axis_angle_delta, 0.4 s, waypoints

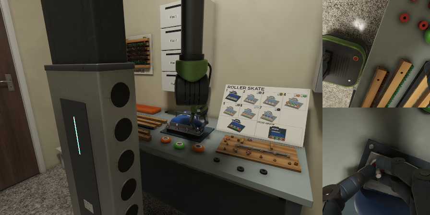R 413 -109 69, 0 1 -100, -44 90 1, 0, tips 0 -9 146, 12 8 146, -12 8 146. L 218 503 165, 0 0 -100, 97 24 0, 126, tips 0 75 145, 12 -74 147, -12 -74 147. Base. Camera -413 -450 426, 79 55 -26, 57 -82 -3

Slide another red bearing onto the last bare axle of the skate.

right position: -0.2 -0.2 -2.4; rotation: -0.97 0.18 -0.15 0.5; gripper: 0.1; thumb: 0.0 0.0 0.0; index: 0.0 0.0 0.3; middle: 0.0 0.0 0.3
left position: 0.0 0.0 0.0
base: 0.0 0.0 0.0
